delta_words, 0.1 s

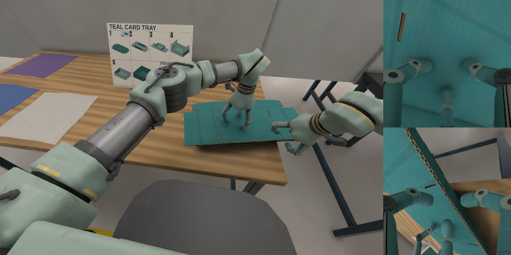R 332 431 337, -3 89 45, -83 23 -50, 44, tips 0 -30 133, 26 15 133, -26 15 132. L 186 460 448, 0 100 0, 53 0 85, 54, tips 0 35 146, 30 -17 147, -30 -18 147. Base. Head 10 48. Camera 1278, 0 75 66, 100 0 0

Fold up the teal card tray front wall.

R right 0 open 1t500500500i500500500m500500500 L right 1 up 2 tipaway 0 open 21t500512501i514493500m487492500
